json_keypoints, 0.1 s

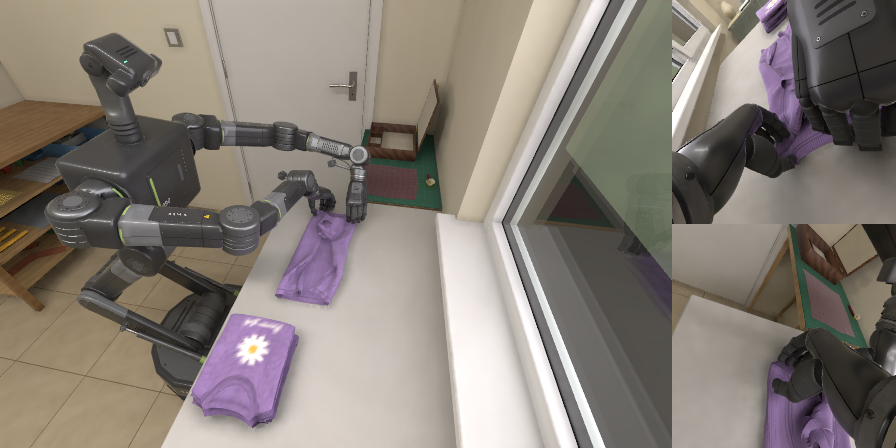R 456 262 16, 0 0 -100, 42 91 -1, 28, tips 14 26 124, 21 69 126, 4 69 125, -13 69 121, -28 71 109. L 584 248 17, 1 -1 -100, -3 100 -1, 28, tips 15 -25 125, 21 -68 125, 4 -68 124, -12 -69 121, -27 -72 109. Base. Camera 666 -626 749, -12 74 -66, 99 16 1
{"right": {"points": [456.1, 262.2, 136.3, 445.6, 239.8, 16.5, 465.9, 283.5, 16.2], "thumb": [13.6, 25.5, 123.9], "index": [20.8, 68.7, 125.7], "middle": [4.3, 68.8, 125.1], "ring": [-12.9, 69.0, 121.2], "little": [-28.0, 71.2, 109.3]}, "left": {"points": [583.0, 249.0, 136.5, 583.0, 271.8, 16.3, 584.3, 224.1, 16.7], "thumb": [15.2, -25.2, 124.6], "index": [20.8, -67.8, 124.8], "middle": [3.8, -68.0, 124.5], "ring": [-12.5, -69.0, 121.2], "little": [-27.3, -71.9, 109.4]}, "base": [0.0, 0.0, 0.000]}

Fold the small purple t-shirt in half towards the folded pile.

{"right": {"points": [455.8, 261.9, 132.3, 444.6, 238.6, 12.4, 465.9, 284.0, 12.1], "thumb": [17.1, 23.2, 125.2], "index": [20.8, 68.8, 125.7], "middle": [3.3, 68.7, 126.1], "little": [-27.9, 71.0, 109.3]}, "left": {"points": [583.3, 249.1, 131.4, 582.4, 274.2, 11.4, 583.8, 224.2, 11.4], "thumb": [15.3, -24.9, 124.6], "index": [20.9, -69.2, 125.9], "middle": [3.8, -70.0, 126.7], "ring": [-12.5, -68.9, 121.3], "little": [-27.3, -71.8, 109.4]}, "base": [-0.1, 0.1, 0.001]}
